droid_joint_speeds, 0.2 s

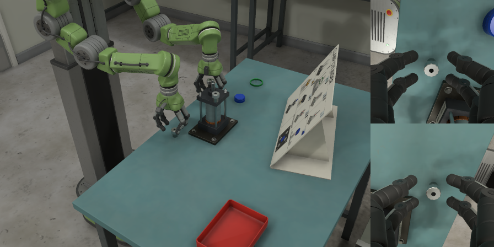R joints -9 -18 65 53 137 123 -48, 479 -136 60, 0 0 -100, -97 -24 0, 39, tips 18 -28 147, 18 27 146, -18 29 147, -18 -29 147. L joints -10 -6 33 82 127 139 -29, 470 127 58, 0 0 -100, 97 24 0, 39, tips 19 28 147, 18 -27 147, -18 -29 147, -18 29 147. Torso joints 820. Base. Camera 1219 -993 935, -49 62 -61, 81 59 -5

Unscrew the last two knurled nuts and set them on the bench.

[-0.06, 0.12, 0.34, -0.12, -0.35, 0.55, 0.00, 0.69, 0.000, 0.000, 0.000, 0.000, 0.000, 0.000, 0.000, 0.000, 0.000, 0.000, 0.006, -0.001, -0.05, -0.09, 0.61, -0.20, -0.53, 0.67, -0.77, 0.69, 0.000, 0.000, 0.000, 0.000, 0.000, 0.000, 0.000, 0.000, 0.000, 0.000, -0.006, -0.001, 0.000, 0.000, 0.000, 0.00]
